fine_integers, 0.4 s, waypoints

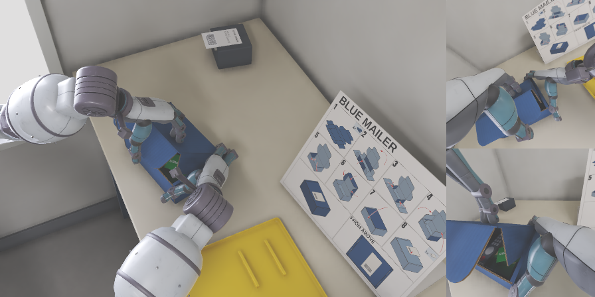R 708 -56 49, -14 69 -71, 98 19 -1, 119, tips 21 -45 129, 30 160 130, 6 160 131. L 644 -22 176, -5 -1 -100, -100 -3 5, 96, tips 21 0 153, 30 -116 155, 6 -116 154. Base. Camera 290 -752 1141, 38 51 -77, 80 -60 0
70844,-5648,4946,-15639,-18919,-6336,11900,2114,-4514,12947,2981,15965,13009,574,16011,13145,64354,-2178,17615,22314,-21579,-458,9633,2083,46,15315,3031,-11624,15461,578,-11631,15448,0,0,0

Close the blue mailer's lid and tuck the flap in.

70880,-5519,4873,-15717,-18899,-6397,11900,2175,-4400,13011,2960,15930,13022,580,15991,13131,65368,-2150,16791,22289,-21569,-461,9482,2092,33,15319,3036,-11603,15464,592,-11516,15438,-18,-29,6
